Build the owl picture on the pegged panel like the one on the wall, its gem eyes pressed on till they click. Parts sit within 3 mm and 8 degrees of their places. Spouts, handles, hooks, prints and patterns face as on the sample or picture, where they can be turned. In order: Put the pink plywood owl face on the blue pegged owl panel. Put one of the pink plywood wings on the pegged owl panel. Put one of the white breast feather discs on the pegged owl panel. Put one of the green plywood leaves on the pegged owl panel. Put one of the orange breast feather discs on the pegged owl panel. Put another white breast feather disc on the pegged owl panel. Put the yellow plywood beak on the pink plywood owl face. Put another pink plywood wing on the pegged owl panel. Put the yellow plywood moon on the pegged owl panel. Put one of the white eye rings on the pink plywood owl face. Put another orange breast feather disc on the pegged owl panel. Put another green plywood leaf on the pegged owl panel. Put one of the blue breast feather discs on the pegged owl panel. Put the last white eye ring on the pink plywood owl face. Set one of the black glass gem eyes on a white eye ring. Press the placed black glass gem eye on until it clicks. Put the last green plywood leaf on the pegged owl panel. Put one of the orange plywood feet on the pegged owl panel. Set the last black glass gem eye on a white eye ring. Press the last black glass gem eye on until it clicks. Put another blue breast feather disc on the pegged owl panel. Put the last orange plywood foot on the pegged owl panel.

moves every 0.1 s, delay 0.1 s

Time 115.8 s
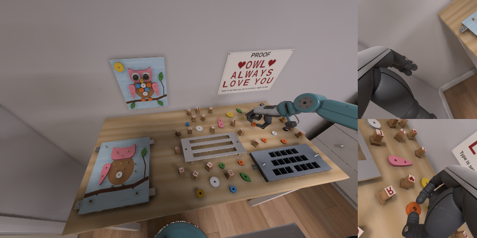C546 R587616346501600501438500578010t517529607i518563608m506545563e625549262 L373590258500600500532500405096t515512623i521394624m504394625e389591183 E491546

R437501479499491500500i502492496
R437500479500491501500t500507497
R438500479500491501500e489507519
R438500480499491501500e485508524
R438500480499491500500
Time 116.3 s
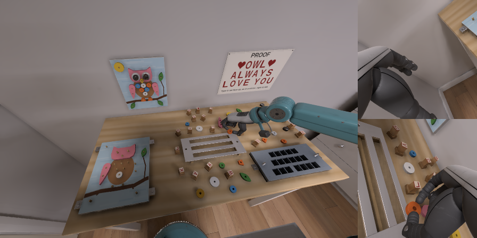C546 R554616334501600500425500566010t518530607i518563609m506545563e622553269 L373590258500600500532500405096t515512623i521394624m504394625e389591183 E491546

R438501479500491500500t500505497i501493496
R438500479500491500500t500503498i500495497
R438500480500491501500t500504498i500494497
R438500480500491501500t500502499i500495498m500500501
R438500479500491500500t500502498e458514531
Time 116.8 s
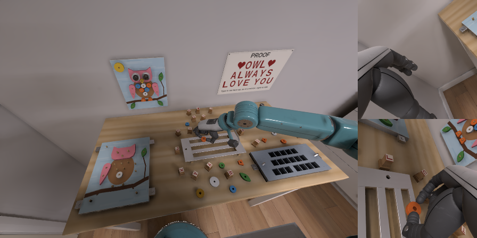C546 R521616324501600500415500553010t517530607i518563608m506545563e608561284 L373590258500600500532500405096t515512623i521394624m504394625e389591183 E491546

R437500479500491500500m500500502e453512530
R437500480500491500500e449512527
R438500480500491500500e446511523
R439500480500491500500e444509518
R438500479500491501500t500503498e443507514
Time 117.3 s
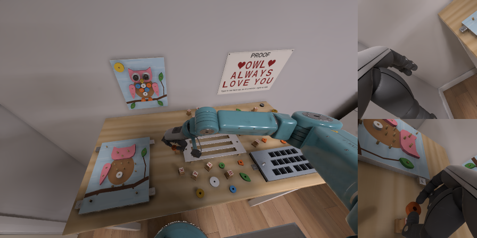C546 R488616313501600500408501539010t518530607i518563608m506545565e583568299 L373590258500600500532500405096t515512623i521394624m504394625e389591183 E491546

R438500479500492501500
R438501479500492501500i501494497
R438500480500491500500t499504498m500500499
R439500480501491500500t500505497i502493496
R441500480501491501500t500506497i502492496
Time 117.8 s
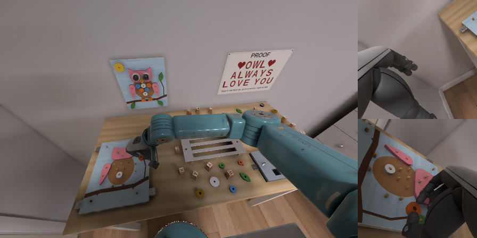C546 R455617302501600499403501523010t518530607i518563608m506545564e550571303 L373590258500600500532500405096t515512623i521394624m504394625e389591183 E491546

R451506483500493501500t500507497m500500499e453498488
R466515489500495501500
R482518495
R493515498500499501500
R499509500t500505497
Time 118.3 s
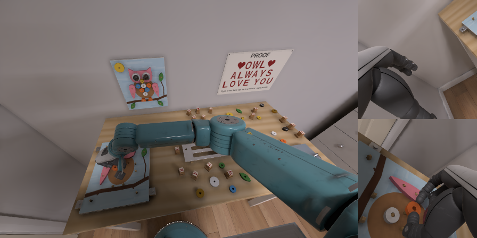C546 R433622295501600500401501512010t517530607i518563608m506545563e528572297 L373590258500600500532500405096t515512623i521394624m504394625e389591183 E491546

Rt500503498i500495498
Rt500502498i500496498
R500500500m500500501
hold
Rm500500502
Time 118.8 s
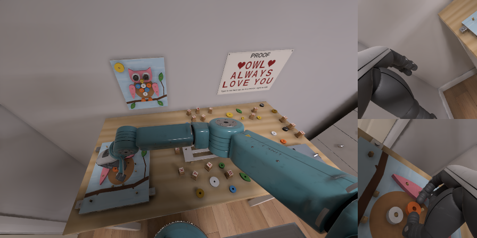C546 R433624295500600500401500512010t517530607i518563608m506545563e529573297 L373590258500600500532500405096t515512623i521394624m504394625e389591183 E491546

R500500501
hold
R500502501
R500503500
R500504500
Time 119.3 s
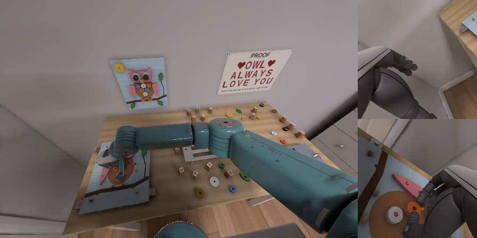C546 R433625295500600500401500512010t517530607i518563608m506545565e529573297 L373590258500600500532500405096t515512623i521394624m504394625e389591183 E491546

R500504500
R500506500
R500506500
hold
Ri501495498
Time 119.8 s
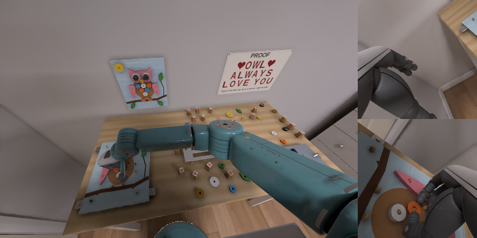C546 R432627295500600500401500512010t517530607i518563608m506545565e529574297 L373590258500600500532500405096t515512623i521394624m504394625e389591183 E491546

Rt500503498i501494497m500500499
Rt500504498i501493497
Rt500502499i500497499
R500500499t501500500i501500500m500500501
R500499500t500499500i500501500m500500501
R500498500t500498500i500502500
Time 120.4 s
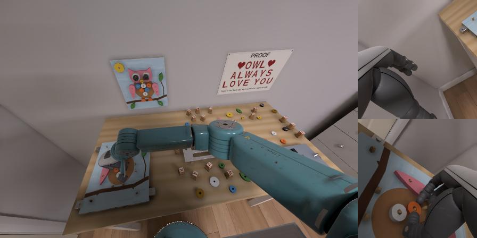C546 R433627295500600500401500512010t517530607i518564608m506545565e529574297 L373590258500600500532500405096t515512623i521394624m504394625e389591183 E491546

R500495500t499497500i499503500
R500491500t499497500i499504500m500499504
R500492500t500498500m500500506
R500496500i500502499m500500506
Rm500500505
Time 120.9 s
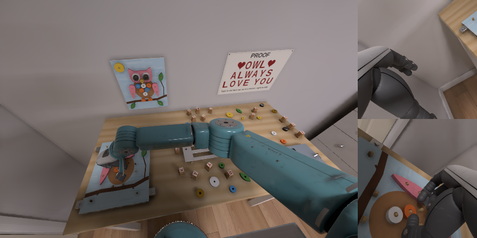C546 R433624295500600500401500512015t517526606i517568608m506544570e529573297 L373590258500600500532500405096t515512623i521394624m504394625e389591183 E491546

hold
Rm500499502
R501496501t500498500i500501500
R501488501m500500501
R511482503500503500500
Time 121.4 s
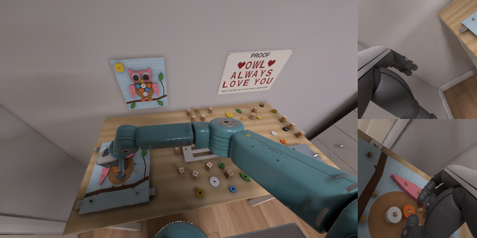C546 R433623295500600500401500512016t517525606i517569607m506543574e529573297 L373590258500600500532500405096t515512623i521394624m504394625e389591183 E491546

R527482507500507500500
R545488512500510500500e543497515
R557495514500513500500e554500512
R563499516500515500500e560503507
R564500516499515500500e561503501
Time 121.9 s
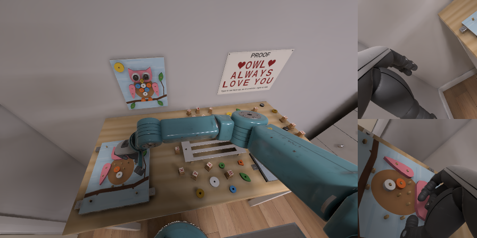C546 R453616300500600501404499529018t517524606i517569608m506544574e545571303 L373590258500600500532500405096t515512623i521394624m504394625e389591183 E491546

R565500516499515499500
R565500516500515499500
R565501516500515499500
R564501517500515499500
R564501517499515500500e557489478
